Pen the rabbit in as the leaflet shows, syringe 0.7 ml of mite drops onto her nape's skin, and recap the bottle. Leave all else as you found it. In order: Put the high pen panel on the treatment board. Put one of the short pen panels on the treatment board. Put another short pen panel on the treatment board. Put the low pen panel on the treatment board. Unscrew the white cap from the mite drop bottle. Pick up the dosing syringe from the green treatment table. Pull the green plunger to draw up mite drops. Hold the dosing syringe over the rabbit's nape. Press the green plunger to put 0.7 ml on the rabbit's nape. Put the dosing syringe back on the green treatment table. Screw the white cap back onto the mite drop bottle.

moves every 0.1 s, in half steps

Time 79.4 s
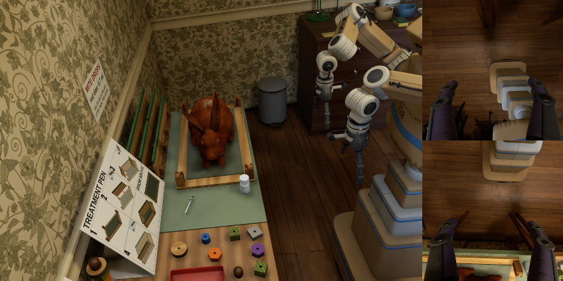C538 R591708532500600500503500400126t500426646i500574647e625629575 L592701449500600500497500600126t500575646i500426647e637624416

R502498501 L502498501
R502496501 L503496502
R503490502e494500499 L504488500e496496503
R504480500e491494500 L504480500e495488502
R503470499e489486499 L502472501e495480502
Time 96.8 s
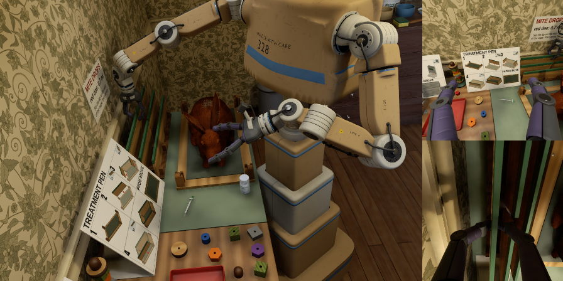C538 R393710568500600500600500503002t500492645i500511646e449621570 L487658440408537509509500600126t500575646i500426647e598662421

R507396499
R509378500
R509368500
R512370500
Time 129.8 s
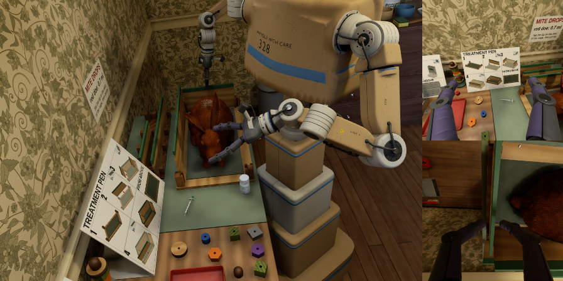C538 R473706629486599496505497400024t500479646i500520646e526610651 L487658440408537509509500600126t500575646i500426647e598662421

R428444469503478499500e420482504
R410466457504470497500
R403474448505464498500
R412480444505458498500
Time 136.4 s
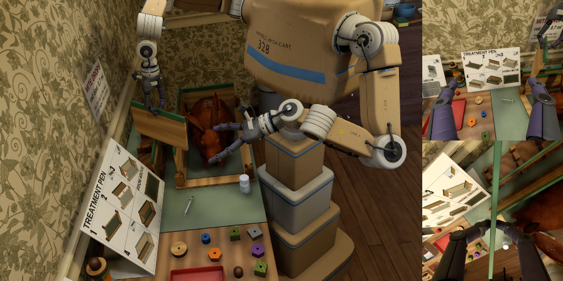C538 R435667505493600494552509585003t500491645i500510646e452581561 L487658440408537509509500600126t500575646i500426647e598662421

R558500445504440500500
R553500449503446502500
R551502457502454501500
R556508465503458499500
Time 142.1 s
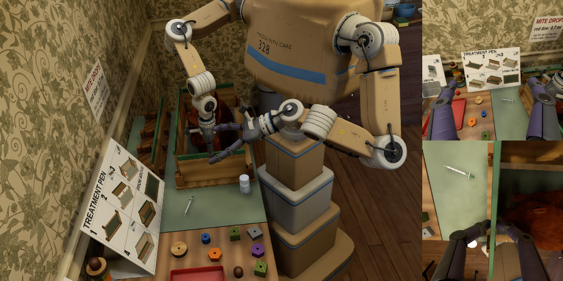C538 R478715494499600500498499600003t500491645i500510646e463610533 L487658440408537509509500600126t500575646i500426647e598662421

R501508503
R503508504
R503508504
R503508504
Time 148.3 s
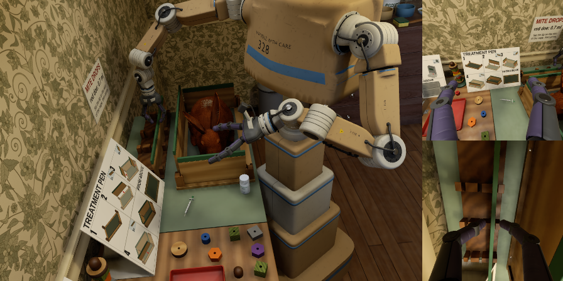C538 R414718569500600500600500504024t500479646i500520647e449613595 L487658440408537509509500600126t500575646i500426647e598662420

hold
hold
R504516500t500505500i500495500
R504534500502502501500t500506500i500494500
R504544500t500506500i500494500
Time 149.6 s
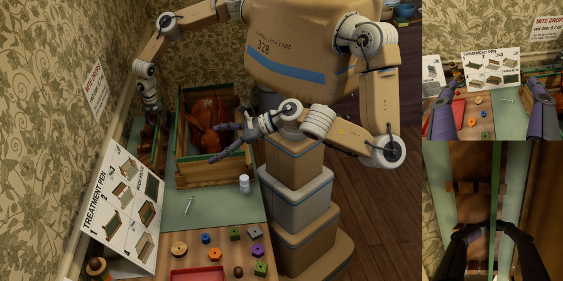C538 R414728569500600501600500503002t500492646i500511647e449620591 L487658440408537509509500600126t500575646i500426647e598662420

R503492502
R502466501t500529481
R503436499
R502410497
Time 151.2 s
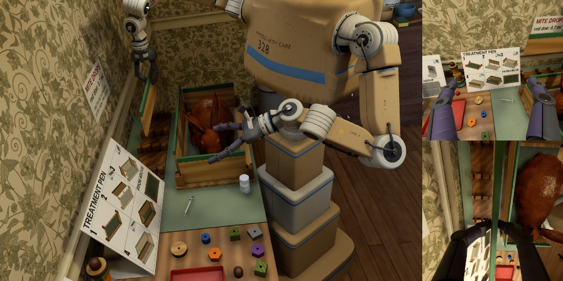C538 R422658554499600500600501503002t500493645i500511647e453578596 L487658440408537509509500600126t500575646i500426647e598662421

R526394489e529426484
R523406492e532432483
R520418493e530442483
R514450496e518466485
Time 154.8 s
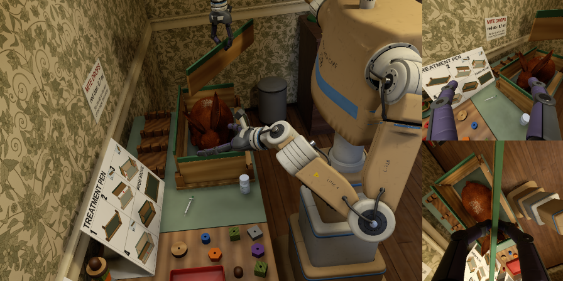C538 R499641572500600500585500448002t500493645i500511647e550563588 L489658444427537558562500578126t500575646i500426647e571662367

hold
Rt500527482i500456467
hold
hold
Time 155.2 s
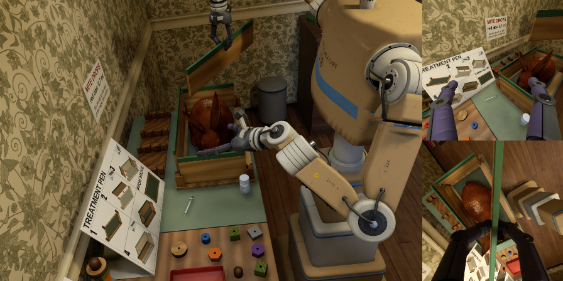C538 R499641572500600500585500448002t500493645i500511647e550563588 L488658444427537558562500578126t500575646i500426647e571662367

R512494470500494500500
R521498441500488500500e494490485
R532512422500480500500e492492486
R539532421500476500500e489502491
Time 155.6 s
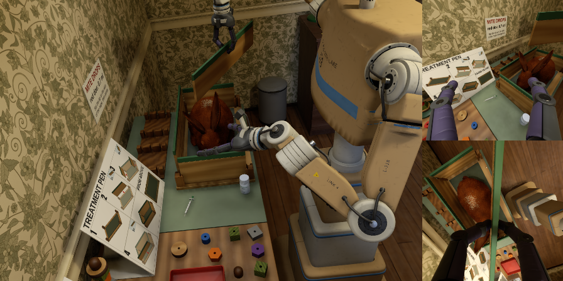C538 R502642563500600501589500454002t500493645i500511647e550562587 L489658444427537558562500578126t500575646i500426647e571662368

R543560448498474499500
R541584484498474499500
R533596514498474499500
R527600526497472501500
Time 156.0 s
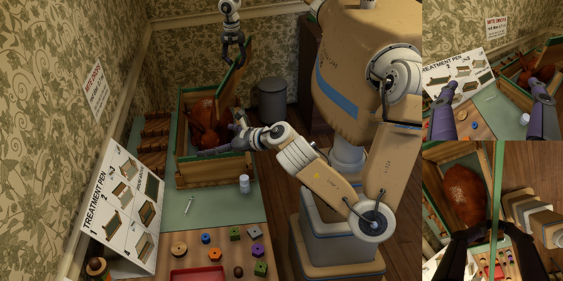C538 R510658557501600501596500471002t500493645i500511647e547569590 L489658444427537558562500578126t500575646i500426647e571662368

R517598523499466502500e485574531
R509600517500462500500e479582525
R504598514500466500500e480578516
R500592512499472502500e483574509
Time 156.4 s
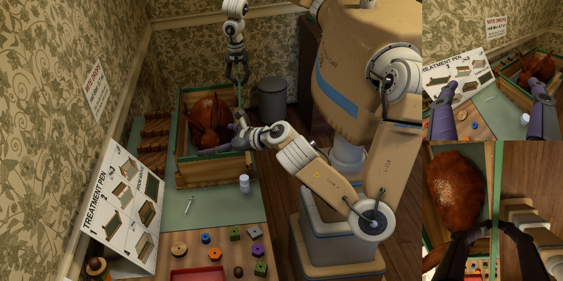C538 R511679561501600500600499495002t500493645i500511647e544584595 L489658444427537558562500578126t500575646i500426647e571662368

R501580507501484503500e485568506
R501570503e487562502
R503562499
R503562499
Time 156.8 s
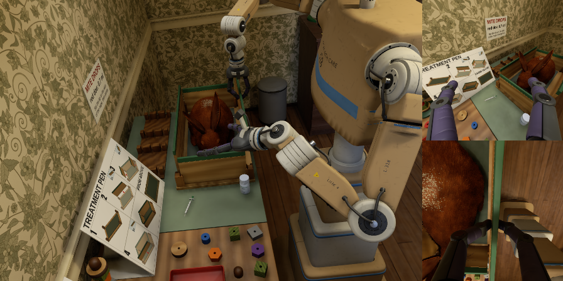C538 R511696563500600500600500503002t500493645i500511647e541597596 L489658444427537558562500578126t500575646i500426647e571662368

R501560498e488546493
R501554498e494548494
R503532499e494530494
R504508497
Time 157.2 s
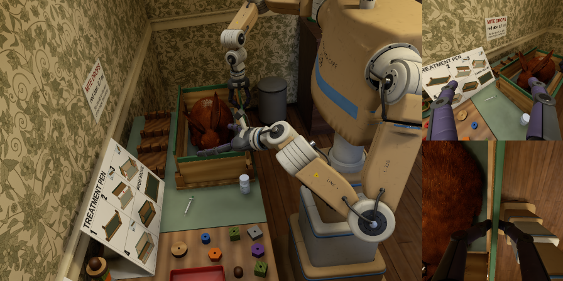C538 R511707563500600500600500502002t500493645i500511647e540605595 L488658444427537558562500578126t500575646i500426647e571662368

hold
hold
hold
hold
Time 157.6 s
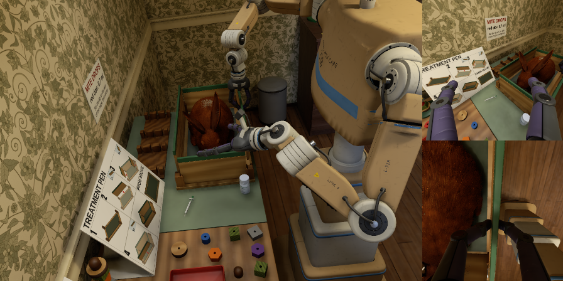C538 R511707563500600500600500502002t500493645i500511647e540605595 L489658444427537558562500578126t500575646i500426647e571662368

R500498500501500498500
R498502499500500496500
R497504496501500494500
R497506496501500494500
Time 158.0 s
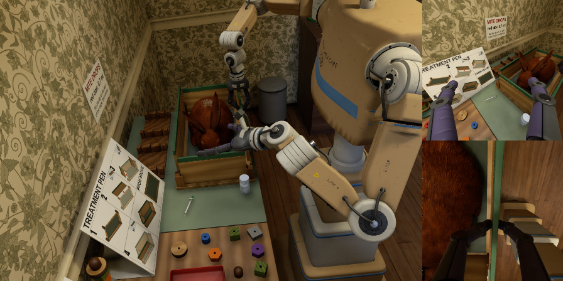C538 R511708563502600501600497502002t500493645i500511647e539606593 L489658444427537558562500578126t500575646i500426647e571662368

R499506497
R501506498501500498500
R503506499
R503508499
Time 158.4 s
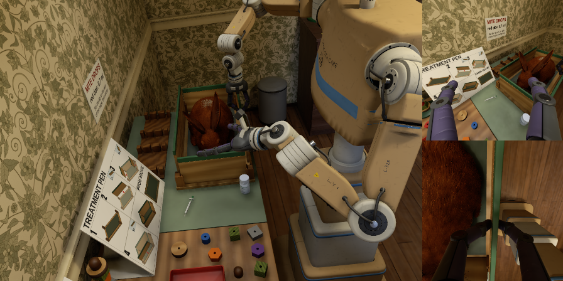C538 R510711562505600501600495502002t500493645i500511647e537607592 L489658444427537558562500578126t500575646i500426647e571662368

R503506499
R503506499
R501506498
R501506498
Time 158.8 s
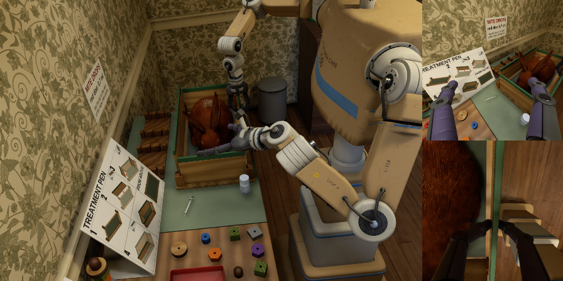C538 R510713563505600501600495502002t500493645i500511647e537609591 L489658444427537558562500578126t500575646i500426647e571662368

R503506499t500527483i500456466
R504506497
R503506499
R503506499
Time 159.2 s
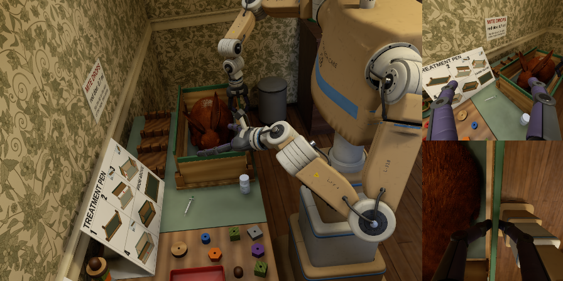C538 R510715562505600501600495502002t500493645i500511647e536610591 L489658444427537558562500578126t500575646i500426647e571662368

R503508499
R501508498
R501506498
R504506497
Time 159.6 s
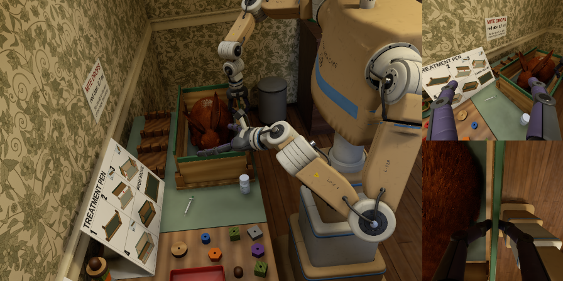C538 R510718562505600501600495502002t500493645i500511647e536611590 L489658444427537558562500578126t500575646i500426647e571662368

R504506497
R503506499
R503506499
R503506499
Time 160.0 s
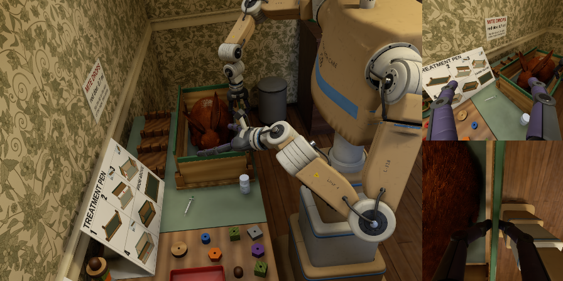C538 R510720562505600501600495502002t500493645i500511647e536613589 L489658444427537558562500578126t500575646i500426647e571662368

R503506499
R503508499
R503508499
R501506498
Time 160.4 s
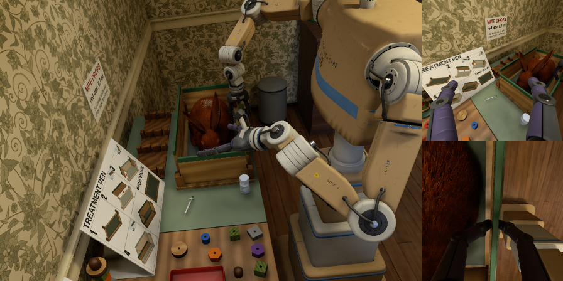C538 R510723562505600501600495502002t500493645i500511647e535615589 L489658444427537558562500578126t500575646i500426647e571662368

R501506498
R504506497
R504506497
R503506499
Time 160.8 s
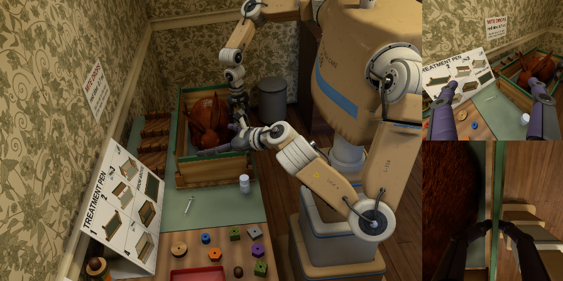C538 R510725562505600501600495502002t500493645i500511647e535616588 L489658444427537558562500578126t500575646i500426647e571662368

R501506498
R503506499
R503506499
R503508499
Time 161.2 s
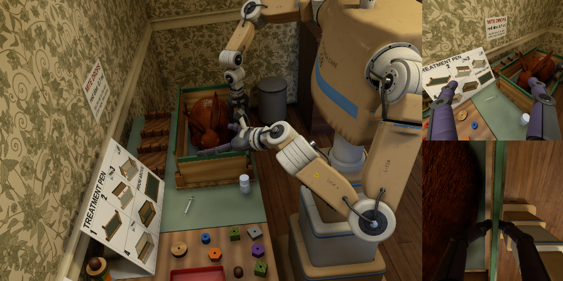C538 R510727562504600501600495502002t500493645i500511647e535617587 L489658444427537558562500578126t500575646i500426647e571662368

hold
R503494499t500526484
hold
hold
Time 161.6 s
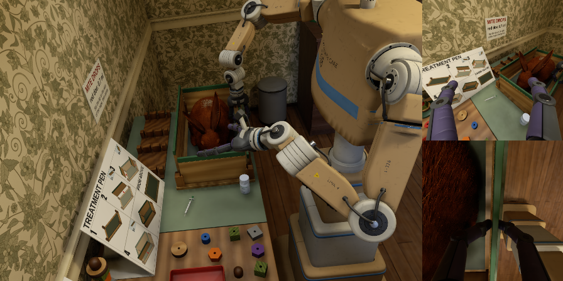C538 R510727562505600501600495502002t500493645i500511647e535617587 L488658444427537558562500578126t500575646i500426647e571662368

hold
hold
hold
R503498499t500515492i500472484
R503496499t500501499i500497499
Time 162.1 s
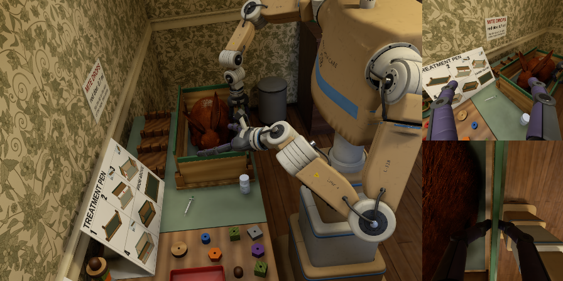C538 R510727562504600501600496502003t500492645i500511647e535617587 L489658444427537558562500578126t500575646i500426647e571662368

Rt500498500i500502500
Rt500497500i500504500
Rt500491500i500508499
Rt500476500i500521499
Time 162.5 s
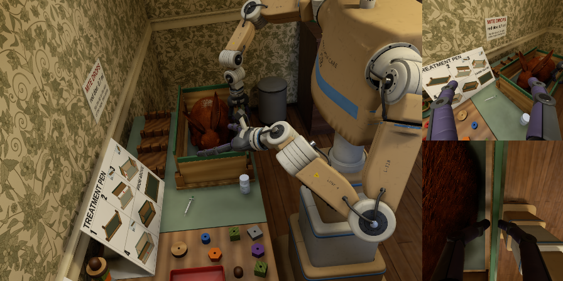C538 R510727562504600501600495502016t500485646i500517647e535617588 L489658444427537558562500578126t500575646i500426647e571662368

Rt500475500i500522499
Rt500483500i500516500
Ri500507500
Rt500497500
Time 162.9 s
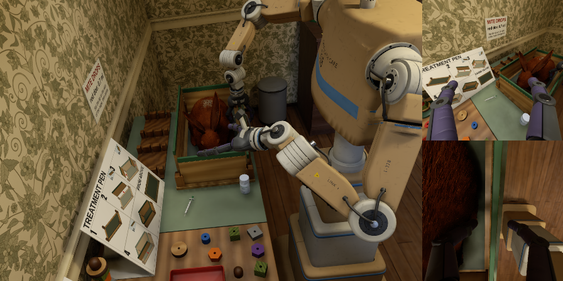C538 R511727562504600501600496502055t500464646i500536646e535617588 L489658444427537558562500578126t500575646i500426647e571662368

R501488498
R501470498
R502448497501502498500
R505426491500508500500t500500501
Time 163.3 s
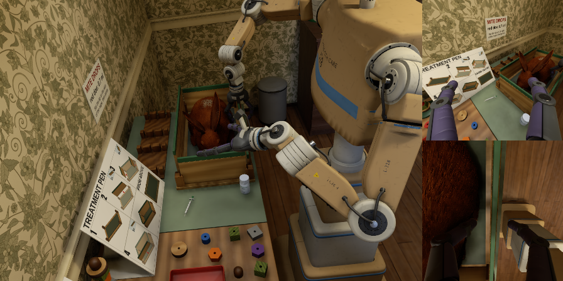C538 R510720562505600502600495501057t500463646i500536646e536614589 L488658444427537558562500578126t500575646i500426647e571662368

R507424479500520500500t500501500
R511444463502538501500t500501500
R512462445502556501500
R517466427502572501500
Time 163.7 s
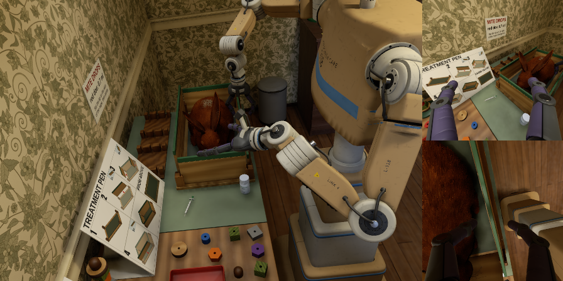C538 R512709554503600501596497471056t500464646i500536646e536609590 L489658444427537558562500578126t500575646i500426647e571662368

R522464416502586501500e468496459
R524458403503598502500e462494449
R523456401501600503500e457482437
R523456405501598503500e460474436
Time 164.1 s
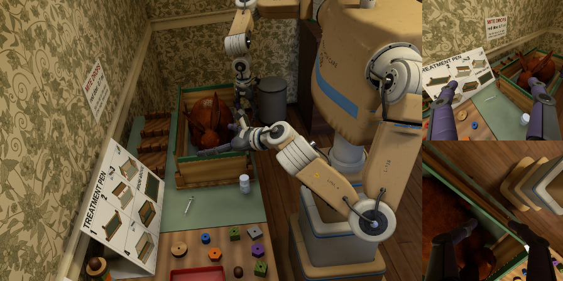C538 R516701534501600500557500418056t500464646i500536646e529607581 L489658444427537558562500578126t500575646i500426647e571662368

R522460414501590503500e461466430
R520466427500578500500e469468437
R516472442500562500500e478478449
R513478457500548500500e484476459
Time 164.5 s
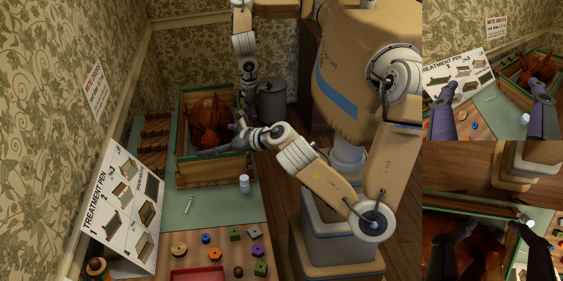C538 R520695520500600501510501400056t500464646i500536646e522601568 L489658444427537558562500578126t500575646i500426647e571662368

R509484471499532502500e491478467
R505492487498516499500
R504498497498504499500
hold
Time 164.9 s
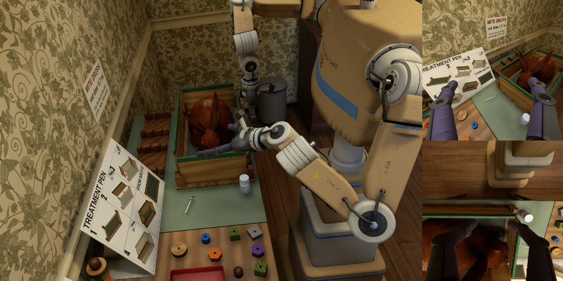C538 R520694517500600500499500400056t500464646i500536646e521599564 L489658444427537558562500578126t500575646i500426647e571662368

hold
B500500502
B500500511
B501500524
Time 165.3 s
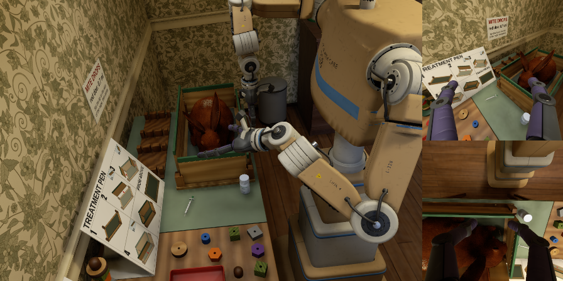C538 R519694516500600500502500400056t500464646i500536646e520599563 L489658442426537556561500580126t500575646i500426647e572662367

B502501537
B502501549
B502501561
B502501570
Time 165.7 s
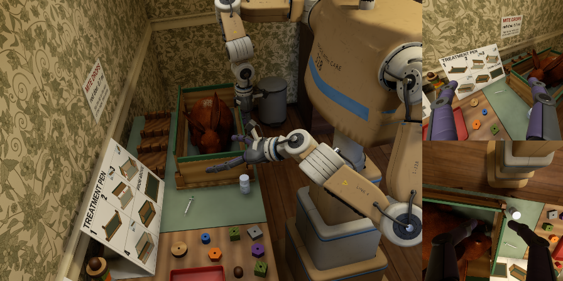C538 R513694503500600500516500401056t500464646i500536646e508599552 L494658426419537545548500588126t500575646i500426647e585662364

B503502575
B503502581
B503502580
B503501581
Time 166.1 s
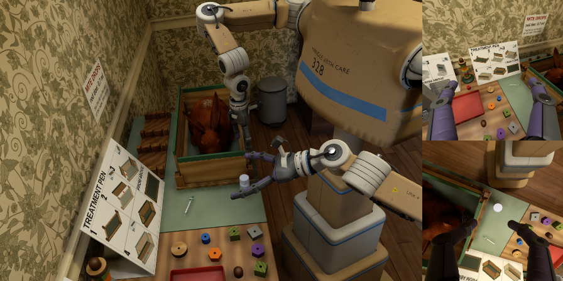C538 R507694483500600500538500407056t500464646i500536646e492599529 L506658402411537526528500596126t500575646i500426647e609662363

B503501574
B502501569
B502502561
B502501550
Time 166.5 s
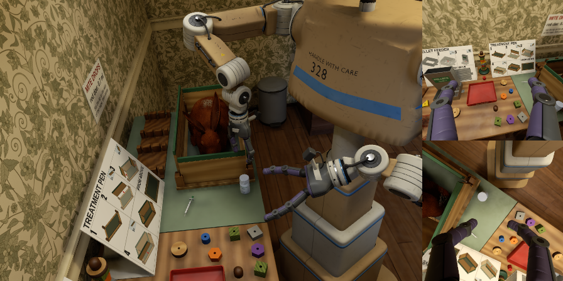C538 R506694465500600500555500416056t500464646i500536646e482599507 L520658386408537508509500600126t500575646i500426647e629662367

B501501537
B501500523
hold
hold
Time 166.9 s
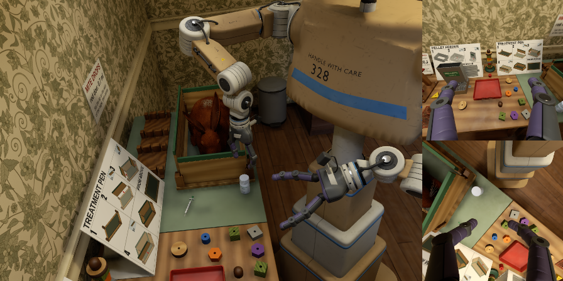C538 R506694460500600500559500419056t500464646i500536646e479599498 L525658382407537503503500600126t500575646i500426647e636662369

hold
hold
hold
R502498508500508500500 L502518526500508500500t500493500i500507500
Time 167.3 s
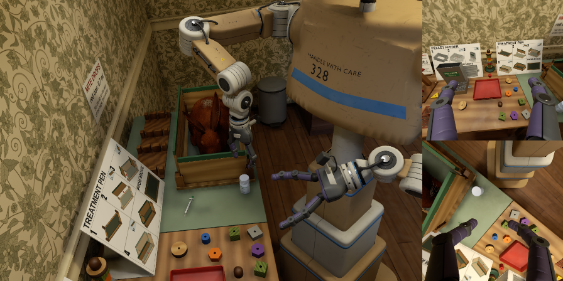C538 R506694460500600500559500419056t500464646i500536646e479599498 L525658382407537504504500600126t500574646i500426647e636662369

R502500513500518500500 L502540554502516501500t500488500i500512500
R503500520500530500500 L501560581501524503500t500489500i500511500
R503500524500538500500 L501574597501530503500t500491500i500511500
R501500530500546500500 L501580601503532504500t500493500i500511500
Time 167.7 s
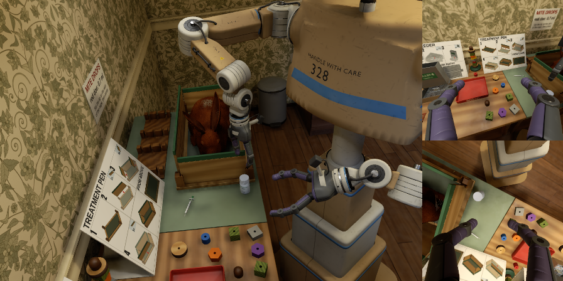C538 R507694464500600500539500408056t500464646i500536646e478600501 L524672399409536521522499598103t500560646i500441647e639668379

R501502535500552500500 L501580601503532504500t500495500i500511500
R504504539500560500500 L502580599502532505500t500495500i500511500
R503504540500566500500 L504580600502532505500t500494500i500511500
R503502540500566500500e494506531 L503582602503532506500t500493500i500510500
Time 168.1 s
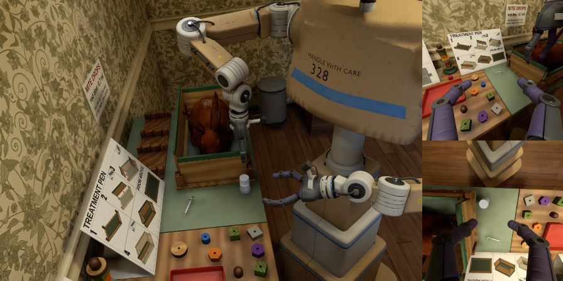C538 R507695472500600500496500400056t500464646i500536646e477602507 L524689421415532542544499590082t500553646i500454647e640672389

R503502536500558500500e494500527 L501580601503532506500t500492500i500504500
R503502531500550500500 L502578599502532505500t500492500i500503500
R503500527500544500500 L502578599502530505500t500496500i500501500
R504500523502534501500 L502570588502526505500t500493499i500519497
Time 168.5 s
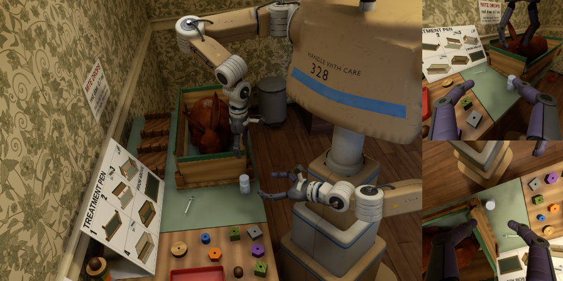C538 R507696478500600499463499407056t500464646i500536646e476603513 L524705441424528559562500579070t500545646i500459647e633674395

R503498515502524501500 L502554567503522504500t500500499i500501500
R502498508500514500500 L504530539t500499500i500501500
R503498502 L504510514500506500500t500499500i500492501
Lt500498500
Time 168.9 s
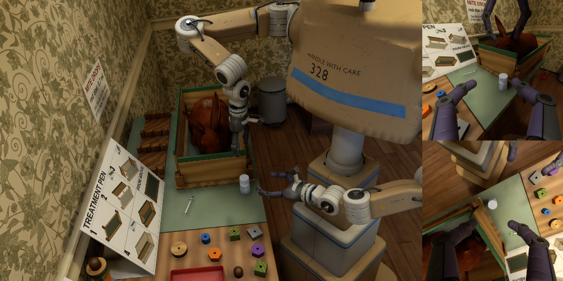C538 R507696479500600500455500411056t500464646i500536646e476603514 L524711449429526566568500573064t500542646i500462647e627674397

L503496499500500500500
R503498499 L503498499i500498500
R503506499e500520504 L503506499e499512502
R502520501e500546509 L501518498e499526506
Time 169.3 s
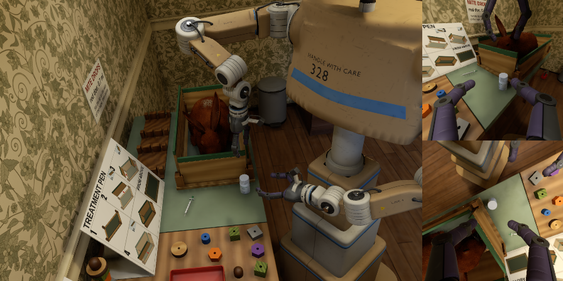C538 R507697479500600500455500411056t500464646i500536646e476604514 L525713448429526565568500574066t500542646i500459647e627675397

R503534502e500570512 L502534501e499540511
R503546499e501580510 L502546501e496544511
R503550499e503578506 L503552499e494544510
R502546501e502568505 L503546499e495544509
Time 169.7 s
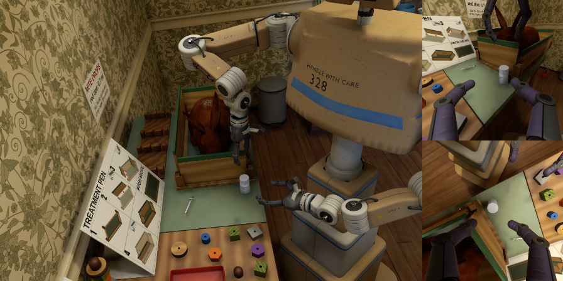C538 R507707479500600500455500411056t500464646i500536646e476619517 L524722448429526565568500574066t500542646i500459647e626683400

R503544502e503564504 L504544500e496544507
R504542500e501558503 L503540499e498544503
R503540499e500552500 L502540501e498544503
R503540499e501546498 L502540501e497546505
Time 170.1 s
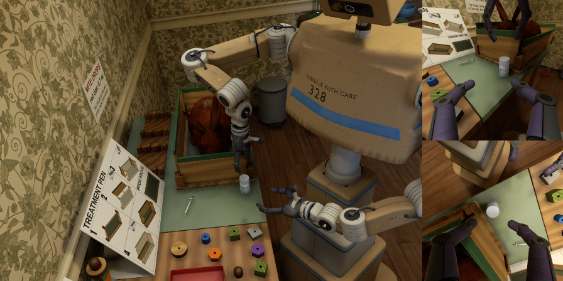C538 R507716479500600500455500411056t500464646i500536646e476631517 L524731449429526565568500574066t500542646i500459647e626692401

R503542499e499546497 L503542499e497546505
R503540499e499544497 L503540499e497546505
R503532499e498538499 L502532501e501546507
R502516501e498522499 L502516501e501534507
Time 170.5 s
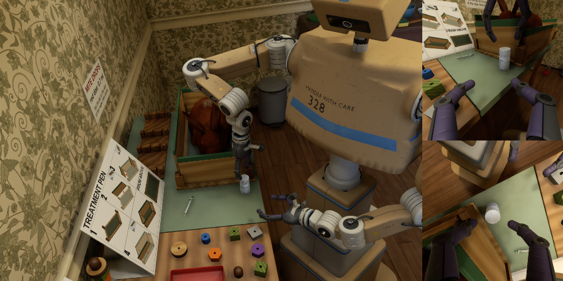C538 R507724479500600500455500411056t500464646i500536646e476640517 L524739448429526565568500574066t500542646i500459647e626702402

hold
hold
hold
R504498500
hold
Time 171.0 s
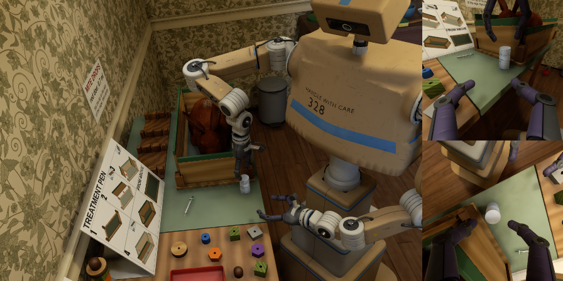C538 R507724479500600500455500411056t500464646i500536646e476641517 L524740448429526565568500574066t500542646i500459647e627704403

hold
Le498496483
Rt500501500i500499500 Lt500499500i500501500e498496474
R503510499t500505500i500495500 Lt500495500i500505500
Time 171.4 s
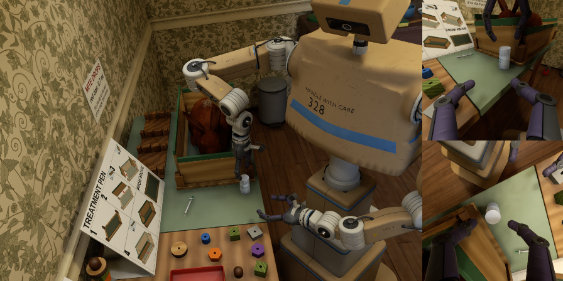C538 R507724479500600500455500411055t500464646i500536646e476641517 L524740448429526565568500574065t500541646i500459647e627703400

R504528500e501506494
R504542500t500505500i500495500e501504489 L502498501t500495500i500505500
R503546499t500505500i500495500e504510489 Lt500495500i500505500
R502534501500500500500t500505500i500495500e504510493 Lt500493499i500510498
